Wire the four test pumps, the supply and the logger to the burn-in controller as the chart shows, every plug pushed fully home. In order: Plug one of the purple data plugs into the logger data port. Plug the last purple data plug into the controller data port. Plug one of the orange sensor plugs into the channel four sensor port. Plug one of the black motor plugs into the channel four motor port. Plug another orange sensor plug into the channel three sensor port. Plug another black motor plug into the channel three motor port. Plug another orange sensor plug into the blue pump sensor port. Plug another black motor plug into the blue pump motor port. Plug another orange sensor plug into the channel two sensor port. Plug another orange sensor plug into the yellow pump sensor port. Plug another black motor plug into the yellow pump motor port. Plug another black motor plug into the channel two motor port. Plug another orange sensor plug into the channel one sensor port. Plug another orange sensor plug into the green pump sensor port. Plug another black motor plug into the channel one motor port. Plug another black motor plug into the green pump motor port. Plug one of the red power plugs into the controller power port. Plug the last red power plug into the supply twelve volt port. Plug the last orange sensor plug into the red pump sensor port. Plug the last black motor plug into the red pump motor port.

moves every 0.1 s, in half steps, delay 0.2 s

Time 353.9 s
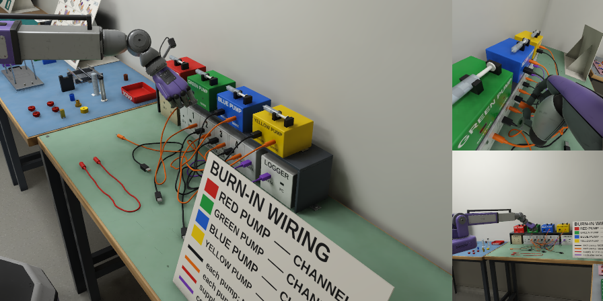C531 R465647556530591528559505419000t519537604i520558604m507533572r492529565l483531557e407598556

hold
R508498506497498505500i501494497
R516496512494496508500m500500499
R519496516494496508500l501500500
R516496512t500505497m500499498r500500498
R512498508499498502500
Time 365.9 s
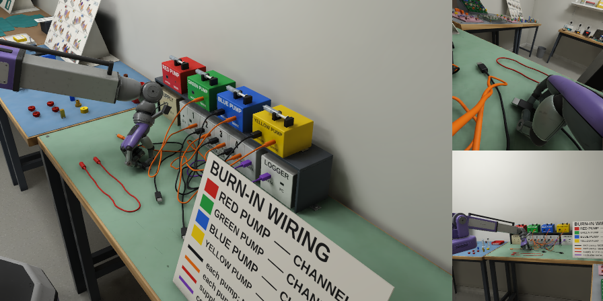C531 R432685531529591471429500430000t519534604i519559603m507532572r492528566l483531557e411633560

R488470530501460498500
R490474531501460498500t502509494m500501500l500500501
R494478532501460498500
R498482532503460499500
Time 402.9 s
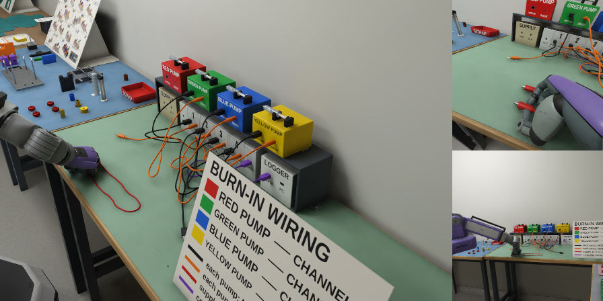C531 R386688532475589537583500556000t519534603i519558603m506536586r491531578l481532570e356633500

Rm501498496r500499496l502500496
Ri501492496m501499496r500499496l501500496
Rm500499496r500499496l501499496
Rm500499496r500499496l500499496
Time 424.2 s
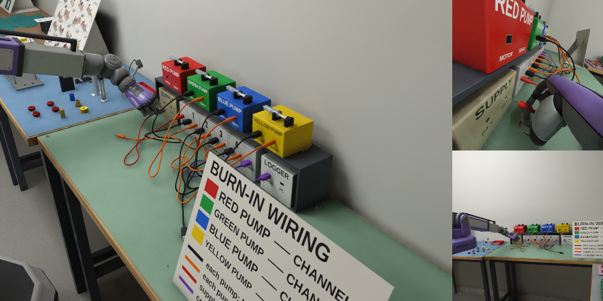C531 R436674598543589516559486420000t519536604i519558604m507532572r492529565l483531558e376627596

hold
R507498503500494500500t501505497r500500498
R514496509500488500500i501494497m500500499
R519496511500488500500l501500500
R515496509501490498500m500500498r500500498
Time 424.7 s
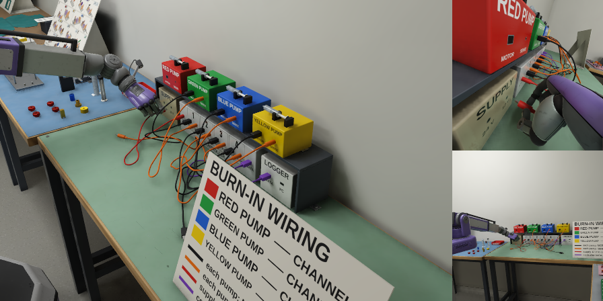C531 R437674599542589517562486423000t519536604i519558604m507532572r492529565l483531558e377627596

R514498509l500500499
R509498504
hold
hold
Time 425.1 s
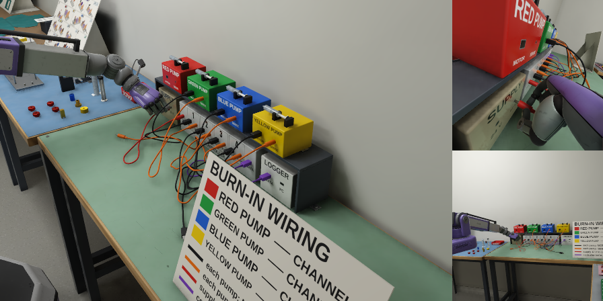C531 R440674601542589519565486426000t519536604i519558604m507532570r492529565l483531557e379627596

Rt500506497i501494496
Rt500505497r499500499
hold
R500496500t501508495i502492495m500500501l501500501
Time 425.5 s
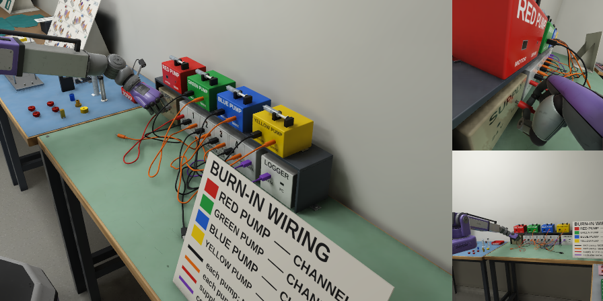C531 R440674601542589519565486426000t519536604i519558604m507532570r492529564l483531557e379628596

R498494499501502503500t501511494i502489493
R500494500503504503500t502513493i503488492
R502496501505506503500t502515491i502485490
R505498503t502518488i502484488m500500499
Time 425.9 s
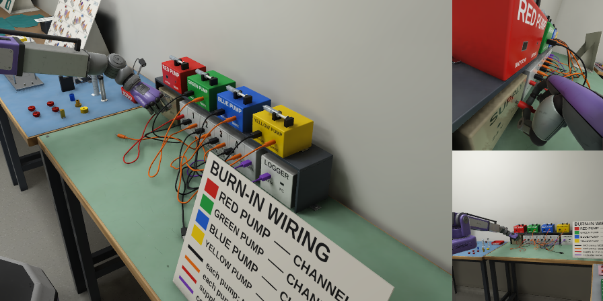C531 R440674601541589520564487425000t519536604i520557604m507532571r492529564l483530557e380627596

R505498503504504500500t502515490i503487491l501500500
R507498503505502498500t503518487i504486490
R506498505t504520485i504484488
R509498504503500497500t504522483i505482486
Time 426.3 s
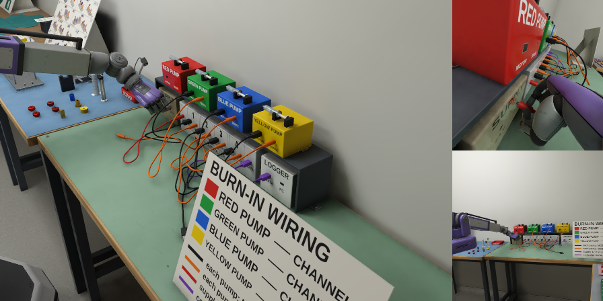C531 R441674602541589521562489423000t518536604i519556603m507532570r492529564l483530557e381627597

R511498505506502496500t504524480i505480484
R510500507506504496500
R510500507507504499500
R512502508506504501500
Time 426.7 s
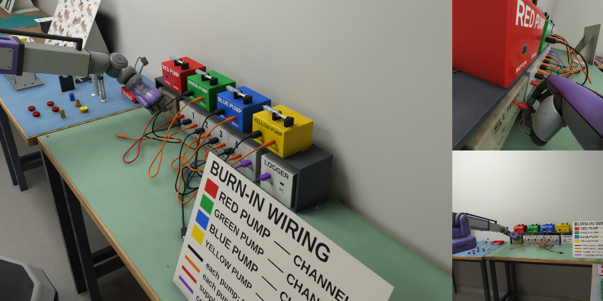C531 R442674603544587524561491421000t517537605i519557603m507532570r492529564l483530556e381627597

R514502509
Rt504523481i505479482
hold
hold
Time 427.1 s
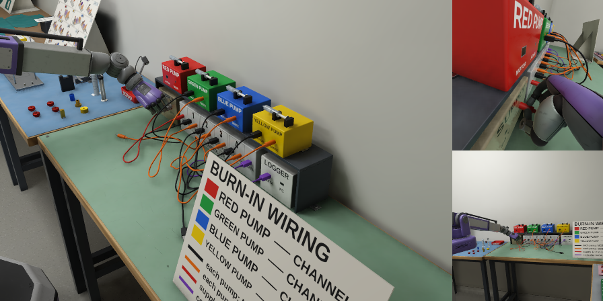C531 R442673603544586525559493420000t516537605i519557603m507532570r492529564l483530556e382627597

R513500506490494502500
R513500506483490503500
R514502509495496502500
R514506509512508499500
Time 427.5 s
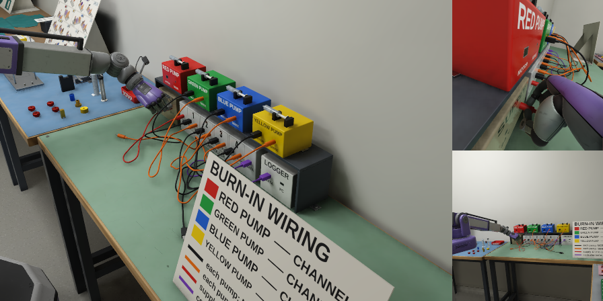C531 R442673603543587523561490422000t516537604i519557603m507532570r492529564l483530556e382627597

R514506509513510500500
hold
R514506509502500501500
hold
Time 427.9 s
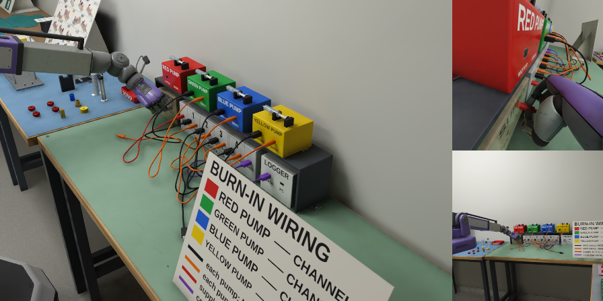C531 R443673603544586524558493419000t514537604i519557603m507532570r492529564l483530556e382627598

hold
R504502500496500498500
R497500497493500497500t505518487i504483487r500500499
R495500496493500497500t501507496i501494496
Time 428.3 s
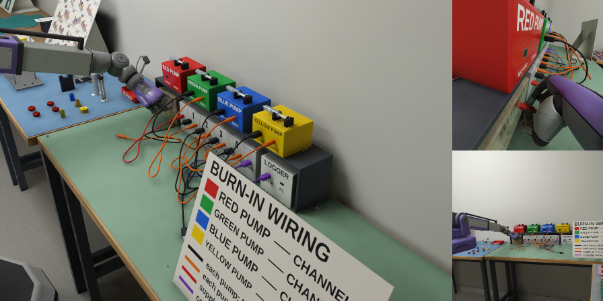C531 R443673603544586525558493419000t514538604i519557603m507532570r492529564l483530556e382627598

Rt499500500i500501500r499500500l500500501
Rt499499500r499500500l499500500
Ri500501500r499500500l501500500
R500500496t500499499r501500500l501500500
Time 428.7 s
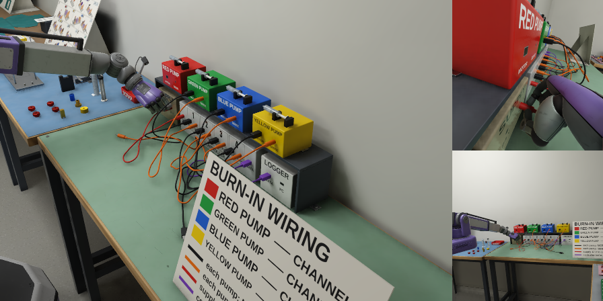C531 R442673603546586521558489420000t515536605i519559603m507532570r491529564l482530556e381627599

Rt499497500i499503501r501500500
Rt500492501i499507502m500501505r500500503l501500504
Rt501492501i499508502r499501506l500501508
Rt502496499i499504501m499502510l500501506
Rt502501499m499502511l500502509
Ri500499500m500501507r500501503
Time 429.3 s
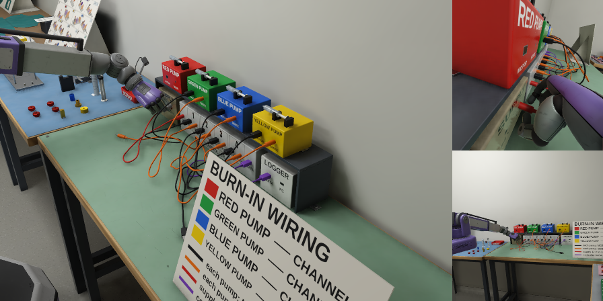C531 R442674603546586521558489420005t515529605i518565605m507533574r492529568l482530560e381628598

Rm500501505r500501503
Rm500501503r500501503l500501504
Rr500500502l500501502
Rm500501502r500500502l501501502
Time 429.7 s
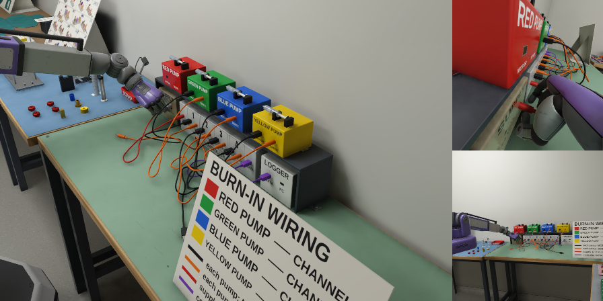C531 R442674603546586521558489420005t517530604i518566605m506535584r492531575l482532568e381628598

R492488494
R479470484500498500500m500501501r500500501
R465456475499490502500
R459454470499476506500l500500501
R461462471498466508500
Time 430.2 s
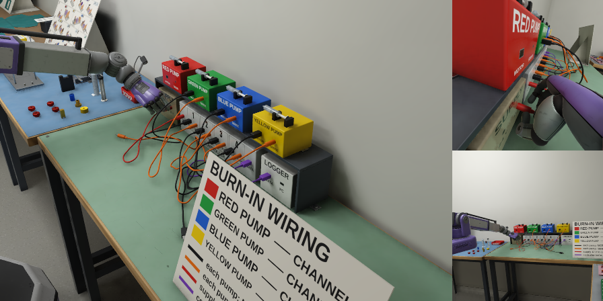C531 R441671602546586522559489420006t517530604i518566605m506536586r492532577l482533570e379626597

R469472477497462507500
R477482483497460507500
R481488484497460507500
R482490483497460507500
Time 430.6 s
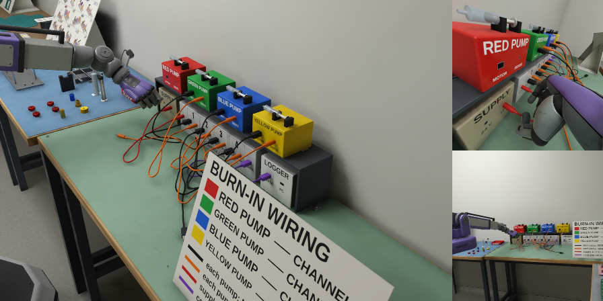C531 R433664597537588528574491433006t517530604i518566605m506536587r492531578l481532571e371617585

R483490485495460506500
R481492484495460506500
R479492484495460506500
R478494481495460506500
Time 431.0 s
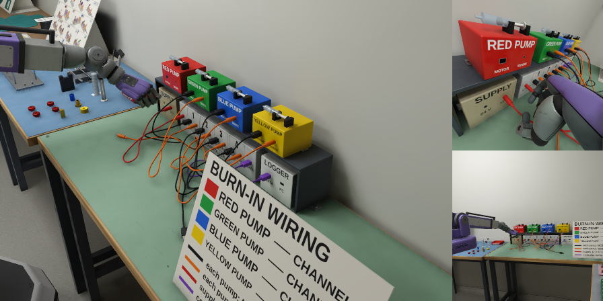C531 R429662594524591534590493456006t517530604i518566605m506536587r492531578l481532571e369614575

R480494482496458505500
R478496481497458505500
R478496481498460504500
R476498480498458504500
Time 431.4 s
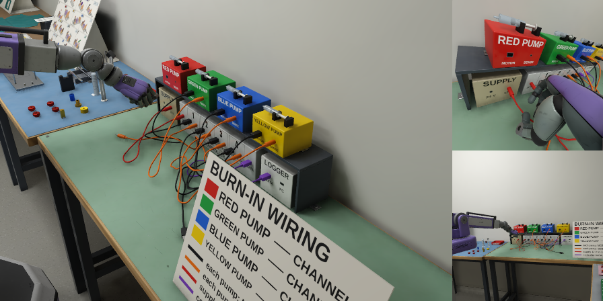C531 R425662592510593535598496482006t517530604i518566605m506536587r492531578l481532571e369612565

R479500479498458504500
R480502477498458504500
R481502478499458502500
R483506479499458502500
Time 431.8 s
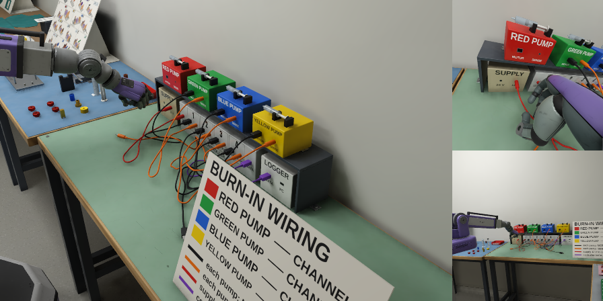C531 R419662587497594535599498514006t517530604i518566605m506536587r492531578l481532571e371611554

R486508478501458503500
R489510477501460503500
R491510476501460503500
R493512477501458503500
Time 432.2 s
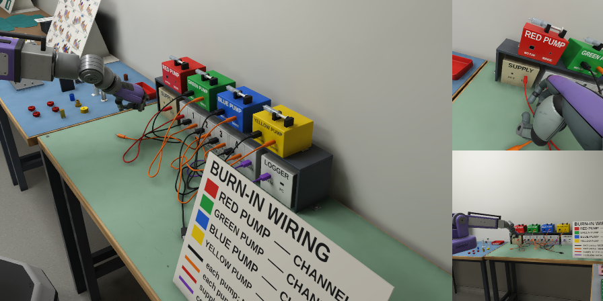C531 R416663584487594533593500538006t517530604i518566605m506536587r492531578l481532571e375611548

R495514478503458503500
R495516478503458503500
R496518476503460503500
R496520476504460502500
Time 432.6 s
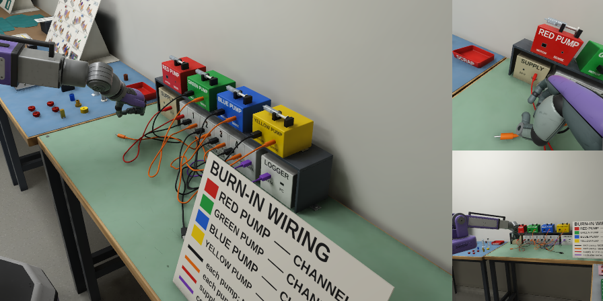C531 R414665580477593529578500562006t517530604i518566605m506536587r492531578l481532571e382614541

R497524479504462502500
R498528481503468503500
R497532488501476503500
R500526491501486503500
